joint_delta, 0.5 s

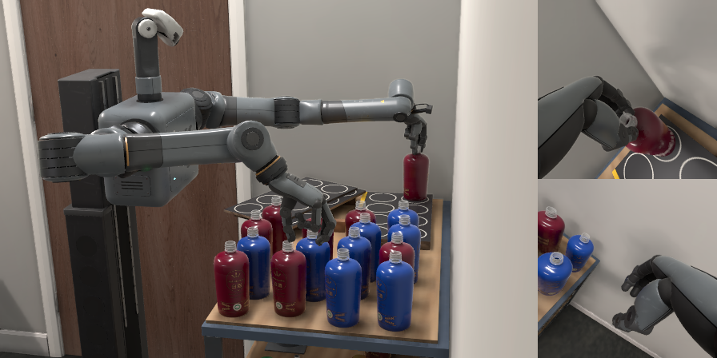R joints -32 101 37 120 84 -57 33, 522 -408 275, 0 0 -100, 100 0 0, 40, tips 17 18 124, 26 75 125, 6 75 124, -13 40 67. L joints 65 52 -45 43 36 -82 73, 711 559 203, 0 0 -100, -31 -95 0, 16, tips 17 -32 123, 25 -65 124, 6 -64 124, -13 -42 57. Torso joints 609. Base. Camera 756 -1727 803, -22 93 -29, 98 22 -3

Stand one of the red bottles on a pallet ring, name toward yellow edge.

R500499501500500499499500t500500500i500500500m500500500r500500501 L495503502512498496504485t503478492i499513496m500511496r500501501 B500500500
